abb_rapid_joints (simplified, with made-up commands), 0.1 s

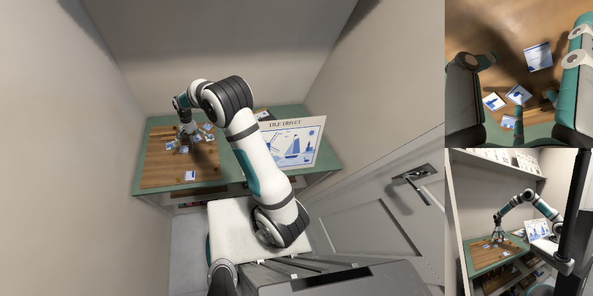R joints -28 42 87 4 57 14, 565 289 71, -12 0 -99, 97 20 -12, 115, tips 0 -65 147, 111 -36 131, 38 53 147, -38 53 146, -113 -37 129. Torso joints 644. Base. Head -8 56. Camera 13 179 778, 55 -8 -83, -13 -99 0
MoveAbsJ [-28.3,42.3,86.5,4.0,57.3,14.4], v10, fine, tool0;
g_MoveTo 114.8;
Set_thumb [0.0,-65.1,146.7];
Set_index [111.3,-36.1,130.7];
Set_middle [38.5,53.5,146.7];
Set_ring [-38.3,52.8,146.4];
Set_little [-113.1,-36.6,128.9];
Set_torso [643.6];
Set_base [0.0,0.0,0.0];
Set_head [-7.7,56.0];

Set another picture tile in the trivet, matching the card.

MoveAbsJ [-33.9,45.9,80.4,4.0,59.7,20.7], v400, fine, tool0;
g_MoveTo 114.5;
Set_thumb [0.0,-64.7,146.6];
Set_index [113.2,-37.1,129.0];
Set_middle [38.3,53.6,146.7];
Set_ring [-38.4,52.7,146.4];
Set_little [-112.3,-36.9,128.8];
Set_base [0.0,-0.1,0.0];
Set_head [-7.8,56.0];
